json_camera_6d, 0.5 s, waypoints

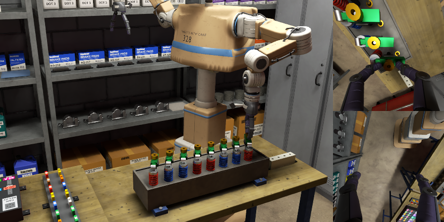R -248 -428 1826, 0 93 36, 71 25 -66, 126, tips 0 -74 146, 0 74 147. L 337 93 1407, 0 93 36, 5 -36 93, 31, tips 0 24 146, 0 -23 146. Base. Camera 1582, 0 -93 -35
{"right": {"position": [-0.248, -0.428, 1.826], "rotation": [0.708, -0.251, 0.661, 0.706, 0.253, -0.661], "gripper": 0.126, "thumb": [0.000, -0.074, 0.146], "index": [0.000, 0.074, 0.147]}, "left": {"position": [0.337, 0.093, 1.407], "rotation": [-0.999, -0.018, 0.045, 0.049, -0.356, 0.933], "gripper": 0.031, "thumb": [0.000, 0.024, 0.146], "index": [0.000, -0.023, 0.146]}, "base": [0.000, 0.000, 0.000]}

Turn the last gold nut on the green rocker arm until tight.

{"right": {"position": [-0.248, -0.428, 1.826], "rotation": [0.708, -0.251, 0.660, 0.706, 0.253, -0.661], "gripper": 0.126, "thumb": [0.000, -0.074, 0.146], "index": [0.000, 0.074, 0.147]}, "left": {"position": [0.336, 0.093, 1.408], "rotation": [-0.998, -0.023, 0.056, 0.060, -0.347, 0.936], "gripper": 0.021, "thumb": [0.000, 0.019, 0.146], "index": [0.000, -0.018, 0.146]}, "base": [0.000, 0.000, 0.000]}
